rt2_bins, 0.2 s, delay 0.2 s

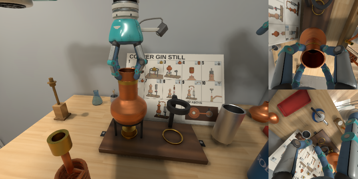R 500 -101 331, -1 0 -100, -51 86 0, 13, tips 0 -13 123, 95 0 110, 0 13 123, -96 0 109. L 402 225 239, 1 -1 -100, -17 -99 0, 49, tips 0 31 123, 32 0 123, 0 -32 123, -31 0 123. Base. Head 32 24. Camera 155 49 325, 77 48 -41, 53 -85 0

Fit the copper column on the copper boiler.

0 128 128 128 128 128 128 230 128 128 128 128 128 128 128 128 128 128 128 128 128 128 128 128 128 128 137 128 130 128 129 128 128 128 125 128 127 128 128 128 128 128 128 128
